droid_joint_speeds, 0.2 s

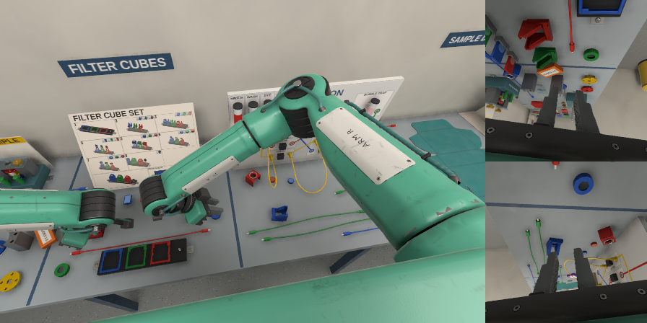R joints 84 -5 -117 94 -102 102 -4, 455 15 154, 19 -59 -79, 95 30 0, 22. L joints 90 53 -131 123 -131 97 -21, 436 410 154, 12 67 -73, -98 20 3, 22. Torso joints 776. Base. Camera 132 -7 761, 62 -11 -78, -17 -99 0

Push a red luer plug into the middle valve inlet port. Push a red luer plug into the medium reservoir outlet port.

[0.00, 0.01, 0.00, 0.00, 0.00, -0.01, -0.01, 0.80, 0.00, -0.02, 0.01, -0.01, 0.01, 0.01, 0.00, 0.80, 0.000, 0.001, 0.191, 0.00]
